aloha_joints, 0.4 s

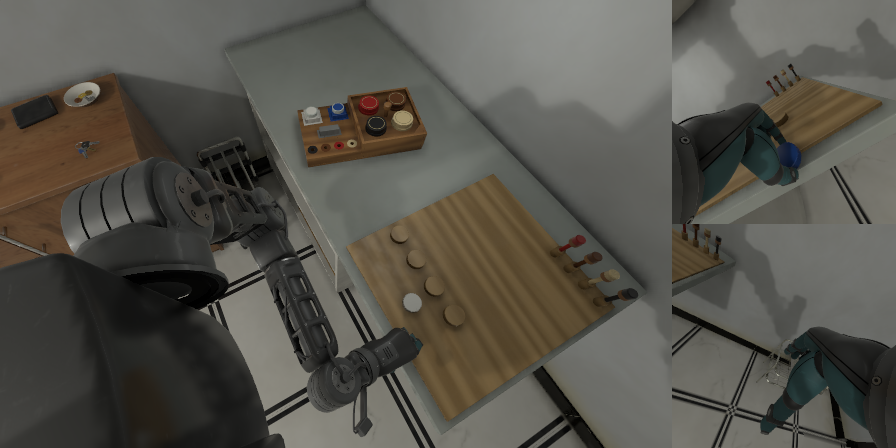R joints -54 54 47 131 58 -57 14, 367 -465 928, 0 0 -100, 100 0 0, 96, tips 15 -12 123, 21 106 124, 4 106 125, -13 107 122. L joints 12 30 -80 120 -41 -92 89, 334 51 782, 35 5 -94, -92 -17 -35, 25, tips 15 -19 125, 15 -74 126, 6 -43 74, -10 -40 66. Torso joints 358. Base. Head 72 64. Camera 179 59 1501, 14 42 -90, 95 -31 0
[0.209, 0.527, -1.391, 2.101, -0.707, -1.609, 1.558, 0.26, 0.015, -0.019, 0.125, 0.015, -0.074, 0.126, 0.006, -0.043, 0.074, -0.010, -0.040, 0.066, -0.951, 0.948, 0.818, 2.279, 1.017, -1.000, 0.246, 1.00, 0.015, -0.012, 0.123, 0.021, 0.106, 0.124, 0.004, 0.106, 0.125, -0.013, 0.107, 0.122, 0.358, 0.000, 0.000, 0.000, 1.255, 1.117]

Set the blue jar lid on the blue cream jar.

[0.213, 0.531, -1.379, 2.139, -0.698, -1.629, 1.528, 0.09, 0.016, -0.040, 0.119, 0.017, -0.052, 0.120, 0.006, -0.043, 0.069, -0.010, -0.040, 0.061, -0.950, 0.949, 0.818, 2.279, 1.016, -1.000, 0.247, 1.00, 0.015, -0.012, 0.123, 0.021, 0.106, 0.124, 0.004, 0.106, 0.125, -0.013, 0.107, 0.122, 0.358, 0.000, 0.000, 0.000, 1.253, 1.117]
